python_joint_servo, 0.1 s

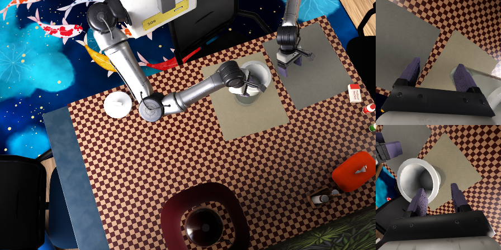R joints 62 3 -62 97 -124 89 37, 488 141 1057, 18 44 -88, 69 -70 -20, 52. L joints 43 72 -55 119 49 -69 -122, 491 387 978, 49 5 -87, 15 -99 3, 75. Torso joints 385. Base. Camera 803 -315 2297, -23 13 -96, 51 86 0
right.servo_j([1.082, 0.047, -1.088, 1.685, -2.168, 1.547, 0.647])
right.gripper.move(0.052)
left.servo_j([0.752, 1.249, -0.960, 2.086, 0.863, -1.209, -2.132])
left.gripper.move(0.075)
torso.move(0.385)
base.move(0.000, 0.000, 0.000)

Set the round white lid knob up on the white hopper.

right.servo_j([1.065, 0.158, -1.053, 1.822, -2.164, 1.595, 0.736])
left.servo_j([0.861, 1.119, -0.942, 2.033, 0.866, -1.378, -2.108])
left.gripper.move(0.082)
